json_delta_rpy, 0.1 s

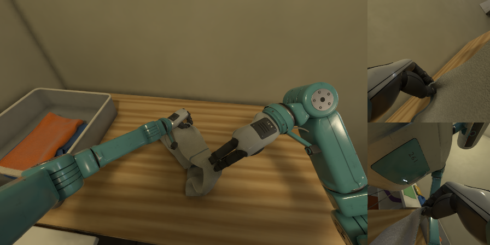R 340 -49 260, -10 56 -83, -59 63 50, 0, tips 16 39 125, 22 51 126, 5 49 125. L 660 35 49, 44 -39 -81, -71 39 -58, 0, tips 15 -36 125, 22 -51 126, 5 -48 125. Base. Head 6 46. Camera 151 8 577, 69 7 -72, 10 -99 0

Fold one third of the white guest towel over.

{"left": {"position": {"x": -1.0, "y": -12.4, "z": -3.7}, "rotation": {"roll": 0.1, "pitch": 0.4, "yaw": -1.9}}}
